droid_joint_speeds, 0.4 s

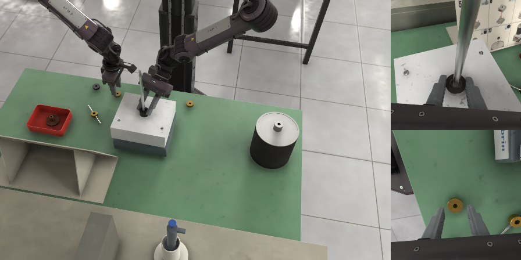R joints 71 43 -116 109 -56 -26 -113, 331 -166 805, 0 0 -100, 100 -8 0, 38. L joints 85 25 -130 109 -7 -53 -61, 497 2 910, 70 -29 -65, -38 -92 0, 31. Torso joints 817. Base. Camera 1376 308 2025, -59 -8 -80, -18 98 4

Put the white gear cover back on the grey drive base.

[0.00, 0.00, 0.00, 0.00, 0.00, 0.00, 0.00, 0.66, -0.11, 0.03, 0.01, -0.06, 0.18, 0.03, -0.19, 1.00, -0.001, 0.000, 0.000, 0.000]
